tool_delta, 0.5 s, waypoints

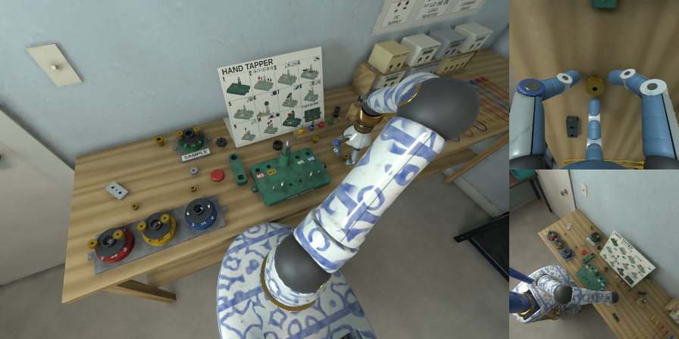R 355 647 517, 1 100 0, 11 -1 99, 44, tips 0 -30 147, 26 15 147, -26 15 147. Base. Head -22 55. Camera 675, 0 82 57, 100 0 0

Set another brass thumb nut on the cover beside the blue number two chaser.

R500500500500500500479t500510500i490494500m510494500
